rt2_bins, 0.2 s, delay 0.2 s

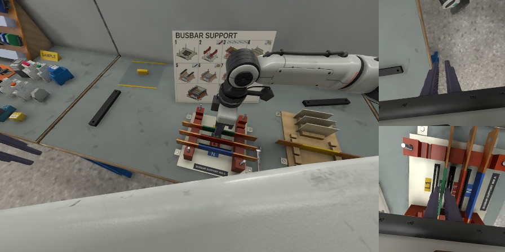R 371 -153 44, 0 0 -100, -92 38 0, 13. L 310 390 141, 0 0 -100, -92 39 0, 16. Base. Camera 138 -10 475, 52 -7 -85, -14 -99 0

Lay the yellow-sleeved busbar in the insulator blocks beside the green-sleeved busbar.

0 128 128 131 128 128 128 224 128 128 128 128 128 128 224 128 128 128
